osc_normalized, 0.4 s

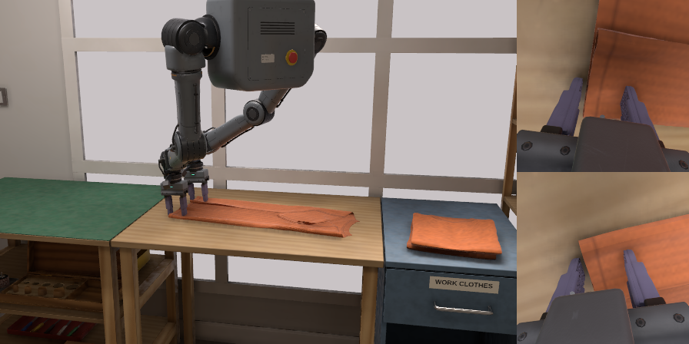R 511 -85 815, -8 -5 -100, -84 -53 10, 50. L 406 80 815, -8 -5 -100, -84 -53 9, 49. Base. Camera -1372 1098 1478, 76 -61 -24, -62 -78 0

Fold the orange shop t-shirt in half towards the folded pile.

[-0.004, -0.004, 0.024, -0.002, -0.007, 0.001, 0.18, -0.008, 0.000, 0.011, -0.003, 0.000, 0.002, 0.17, 0.000, 0.000, 0.000]
